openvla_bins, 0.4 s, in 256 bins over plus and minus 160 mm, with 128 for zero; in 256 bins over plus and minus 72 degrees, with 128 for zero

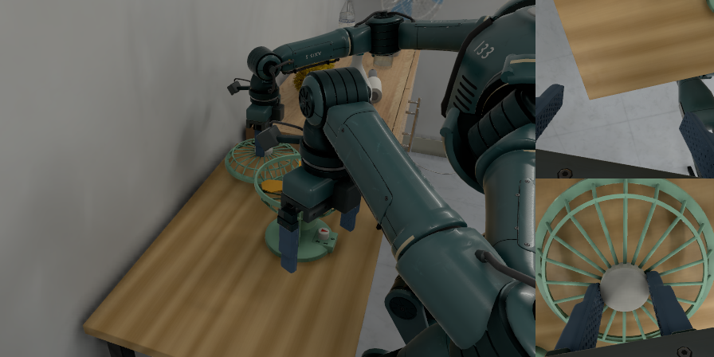R -10 -78 1124, -1 83 56, 34 -52 78, 41. L 71 84 625, -1 83 56, 73 -38 58, 110. Base. Camera 633, 1 -83 -56

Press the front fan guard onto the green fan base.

135 79 67 128 128 128 74 128 128 128 128 128 128 254 128 128 128
